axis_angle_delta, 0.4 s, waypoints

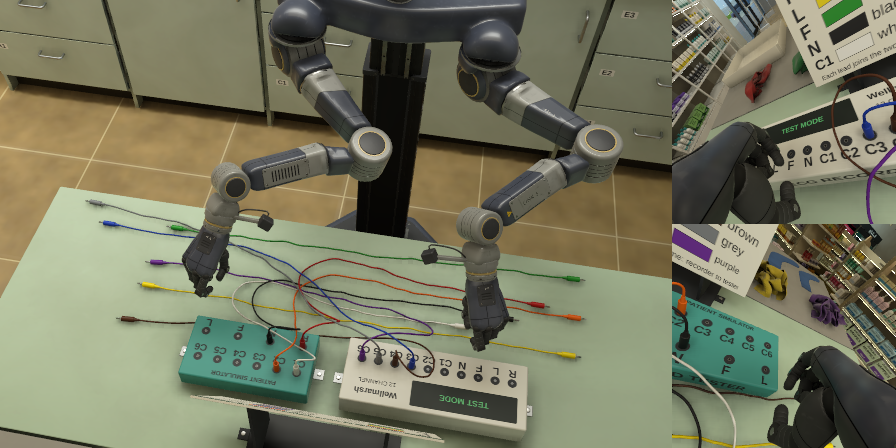R 583 -292 109, 7 0 -100, 94 -33 6, 9, tips 18 30 106, 18 64 107, 7 43 74, -10 41 65, -21 39 58. L 608 250 120, 6 -1 -100, -93 -36 -5, 10, tips 17 -29 107, 17 -65 108, 6 -44 74, -10 -40 66, -21 -39 59. Base. Camera 1362 103 1427, -60 -10 -80, -18 98 1

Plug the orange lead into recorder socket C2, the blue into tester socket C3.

right position: -7.1 -12.4 1.5; rotation: -0.95 0.17 0.27 15.3; gripper: 0.9; thumb: 0.0 0.0 0.0; index: 0.0 0.0 0.0; middle: 0.0 0.0 0.0; ring: 0.0 0.0 0.1; little: 0.0 0.0 0.1
left position: -6.4 9.6 1.1; rotation: 0.92 0.17 -0.35 17.1; gripper: 1.1; thumb: 0.0 0.0 0.0; index: 0.0 0.0 0.0; middle: 0.0 0.0 0.0; ring: 0.0 0.0 0.0; little: 0.0 0.0 0.0
base: 0.0 0.0 0.0
